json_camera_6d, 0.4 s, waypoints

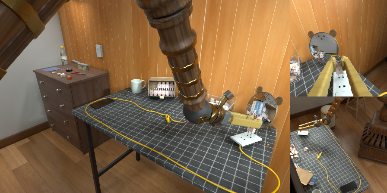R 458 107 764, 87 19 45, 37 36 -86, 15. Camera 520, -2 -92 -40
{"arm": {"position": [0.458, 0.107, 0.764], "rotation": [0.325, -0.912, -0.249, 0.367, 0.364, -0.856], "gripper": 0.015}}

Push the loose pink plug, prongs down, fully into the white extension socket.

{"arm": {"position": [0.459, 0.116, 0.767], "rotation": [0.328, -0.914, -0.241, 0.367, 0.358, -0.858], "gripper": 0.000}}
